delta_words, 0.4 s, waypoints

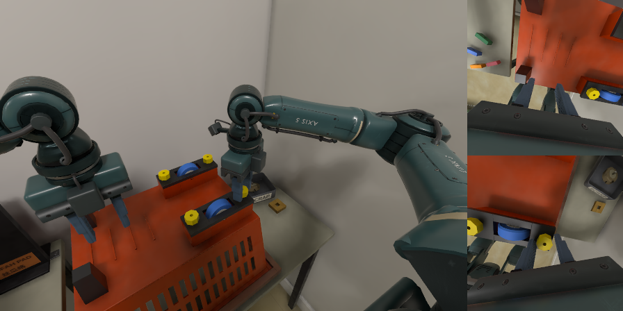R 21 345 357, 0 100 -1, 48 1 87, 37. L -213 296 219, 0 100 0, 82 0 57, 42. Base. Camera 663, 0 57 82, 100 0 0

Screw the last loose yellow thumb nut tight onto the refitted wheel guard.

R right 0 tipaway 0 close 13 L right 0 B500500500
